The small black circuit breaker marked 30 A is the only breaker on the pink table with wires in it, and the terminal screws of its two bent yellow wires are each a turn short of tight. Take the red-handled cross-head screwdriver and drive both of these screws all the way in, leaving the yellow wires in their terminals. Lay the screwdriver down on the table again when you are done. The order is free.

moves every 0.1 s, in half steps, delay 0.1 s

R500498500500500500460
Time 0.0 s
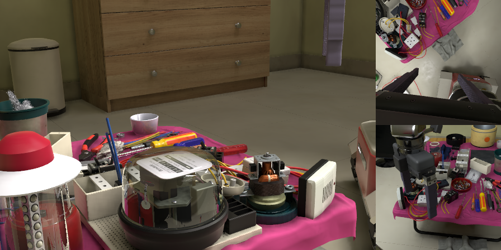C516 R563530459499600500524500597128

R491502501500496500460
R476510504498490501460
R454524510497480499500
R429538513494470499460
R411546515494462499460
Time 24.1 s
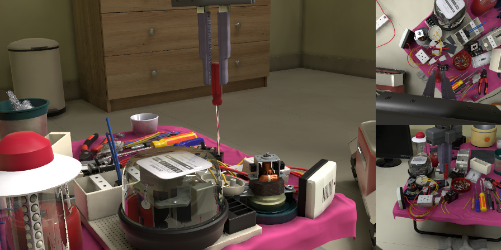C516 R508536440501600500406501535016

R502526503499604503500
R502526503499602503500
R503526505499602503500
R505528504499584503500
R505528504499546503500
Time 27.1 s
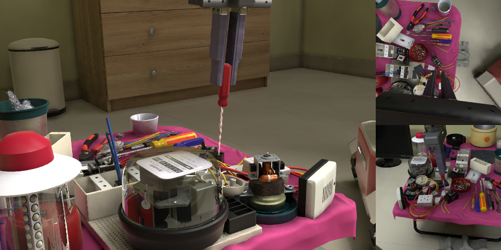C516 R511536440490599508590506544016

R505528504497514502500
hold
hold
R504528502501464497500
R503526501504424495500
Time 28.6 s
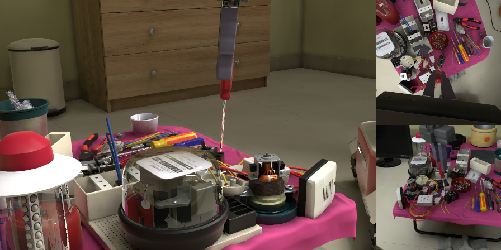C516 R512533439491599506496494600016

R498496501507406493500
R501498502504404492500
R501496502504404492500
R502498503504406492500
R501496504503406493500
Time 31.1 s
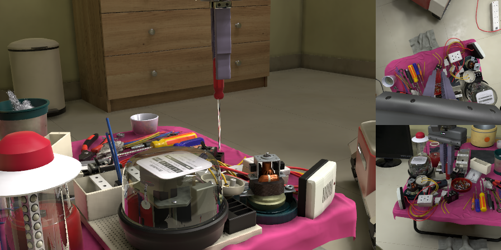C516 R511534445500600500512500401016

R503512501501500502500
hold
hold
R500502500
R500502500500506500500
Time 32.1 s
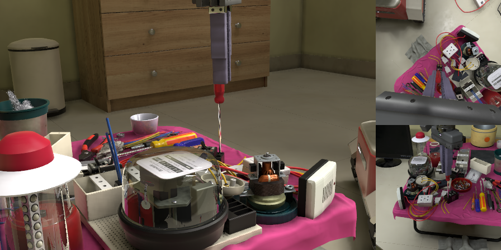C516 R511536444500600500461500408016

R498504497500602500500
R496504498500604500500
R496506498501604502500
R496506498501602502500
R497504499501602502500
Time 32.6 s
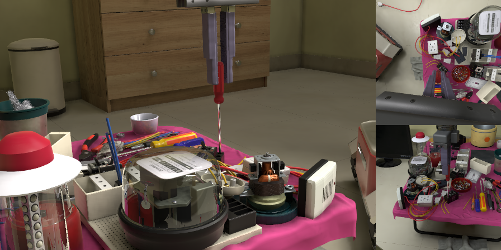C516 R510536443501600501404501473016

R497504502499604503500
R497504502498604501500
R495504503500604500500
R497504502500604500500
R498504504501604502500
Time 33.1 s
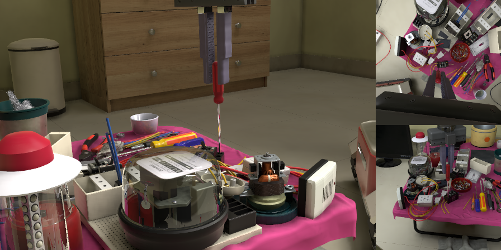C516 R509536443501600500420500560016

R499504506499604503500
R499504506498602501500
R499502506498590501500
R499494503500556500500
R502488499500510500500
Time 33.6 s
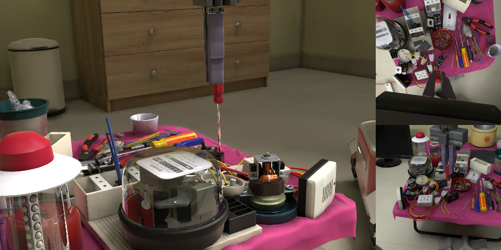C516 R508536445500600500491500600016

R502488496500456500500
R502492496500418500500
R502496496500400500500
R504498495499398498500
R507498495499398498500
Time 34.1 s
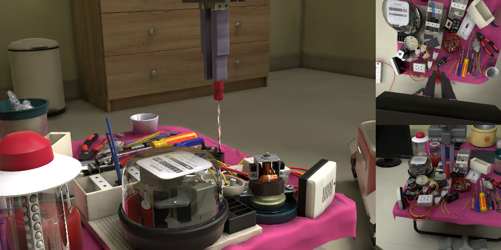C516 R509535444500600500441500580016

R506498498500400500500
R504496499498398501500
R506498498500398500500
R506496501500398500500
R506496501500398500500
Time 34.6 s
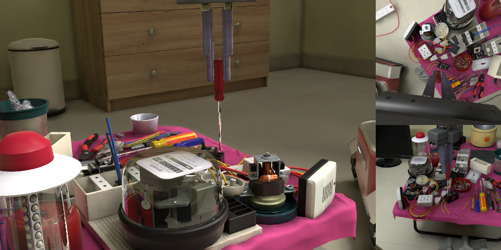C516 R510535443500600500400500503016

R504496502497398499500
R507498503499398498500
R505496504500400500500
R505496504500400500500
R503498505498402501500
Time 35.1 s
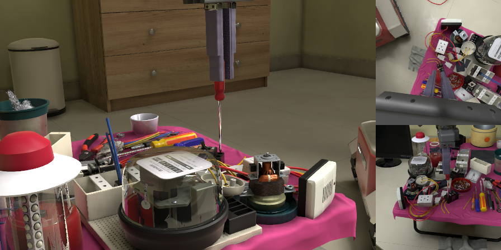C516 R511535444500600500436500423016

R502498506499402498500
R499498506499402498500
R501500504500420500500
R502508503498458501500
R500510500
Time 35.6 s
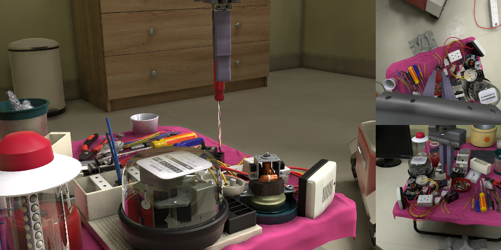C516 R512535445500600500510500401016

R500506500500498500500
hold
hold
hold
R501504497500540500500
R501504494501580502500
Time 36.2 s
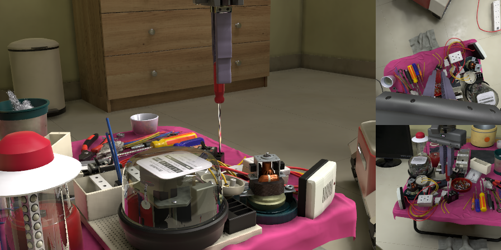C516 R512536445500600500512500401016

R500504493501598502500
R500504493501600502500
R499504496498602501500
R498506497499602503500
R496506498500600500500
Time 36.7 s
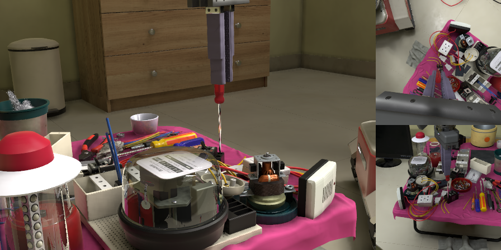C516 R511536444500600500438501421016

R495508496501600502500
R496510498501600502500
R497512499499600503500
R497514502499600503500
R497518502499602503500
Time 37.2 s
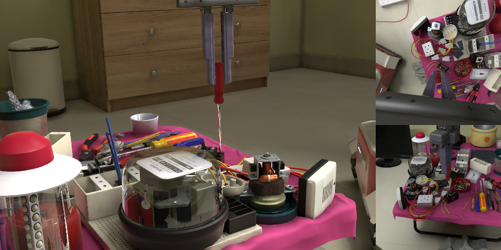C516 R510536443501600500400501497016

R497520502501604502500
R498522504499606503500
R499524506499606503500
R502526506499604503500
R503526508499604503500
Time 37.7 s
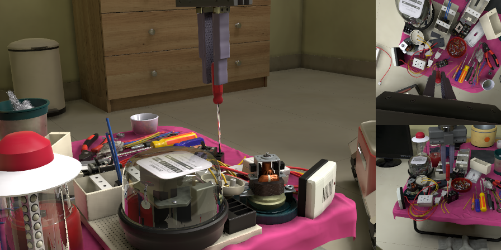C516 R508536443501600500437500577016

R505526507499600503500
R505526507499570503500
hold
hold
hold
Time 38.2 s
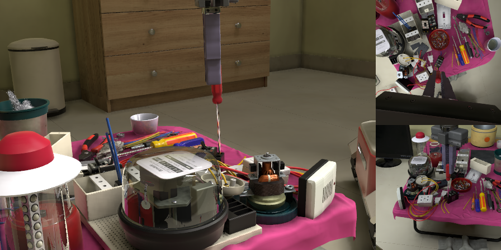C516 R508536445501600500498500600016

R507526503499542503500
R506528505501584502500
R507528507501604502500
R509528506499598503500
R509528506499564503500
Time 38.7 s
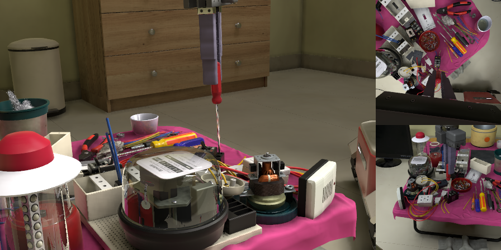C516 R507536445501600501542499591016

hold
hold
hold
R512528504496502508500
R516528509491506511500
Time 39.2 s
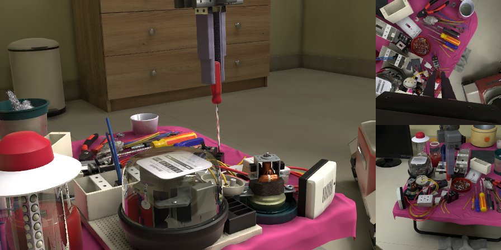C516 R508536446501600500565499576016

R519530514486528512500
R520530515487552509500
R521530512487566506500
R517530507488564504500
R512530504492542503500
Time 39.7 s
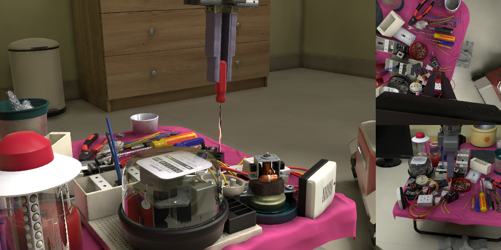C516 R511536449493599493584510553016

hold
hold
R504528499498502501500
hold
hold
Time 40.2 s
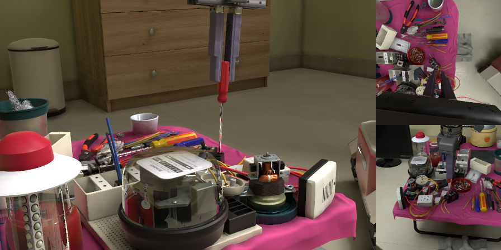C516 R512536449491599491592511537016

R506528498498516501500
R506528498497530499500
R506528498497524499500
hold
R504528499499504503500
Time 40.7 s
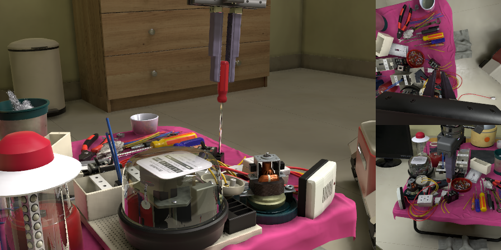C516 R512537449492599491596510525016

hold
hold
R507528500497528499500
R507530500494556499500
R509530499493572497500
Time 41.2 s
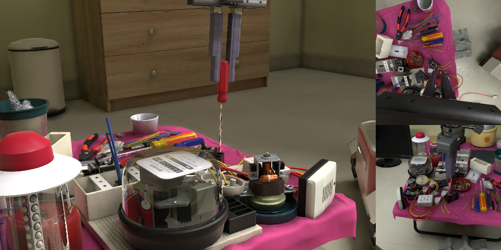C516 R512537449492599491598510517016

R509528499495568496500
R507528500496544498500
hold
hold
R503528501501502502500
